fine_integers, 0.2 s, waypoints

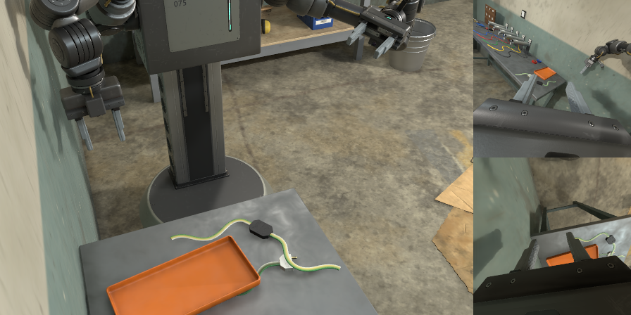R 567 -343 196, 8 5 -100, -4 100 4, 56. L 543 263 275, 55 -83 -6, -81 -55 22, 58. Camera 1428 -352 809, -73 25 -64, 34 94 -2
56693,-34339,19592,-575,30554,712,5553,54295,26258,27499,17180,-6907,14306,5841

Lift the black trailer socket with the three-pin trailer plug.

62128,-32514,18455,-1466,29338,1376,5233,54946,25705,26672,16813,-6234,12756,3981
